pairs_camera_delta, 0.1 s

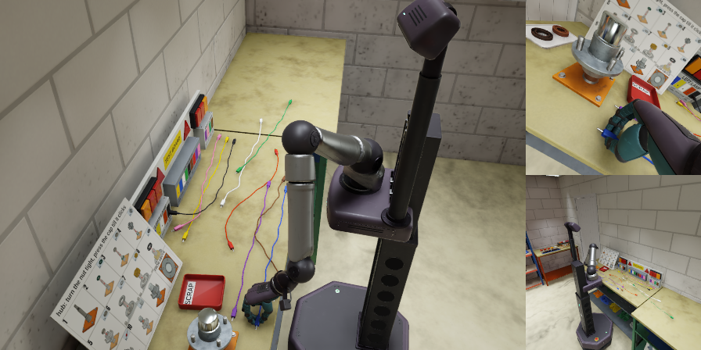R -16 424 1388, -2 85 53, -99 -11 13, 7, tips 15 35 123, 23 57 125, 6 58 125, -10 42 57, -22 41 51. Base. Camera 2070, 0 -78 -62

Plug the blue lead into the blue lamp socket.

position x=-3 y=-7 z=-34 rotation rx=+0.0 ry=+0.0 rz=+0.0 grip=-7 thumb thumb_x=+3 thumb_y=+23 thumb_z=-9 index index_x=-2 index_y=-12 index_z=-5 middle middle_x=+0 middle_y=-10 middle_z=-5 ring ring_x=+0 ring_y=+0 ring_z=+0 little little_x=+1 little_y=-1 little_z=+0
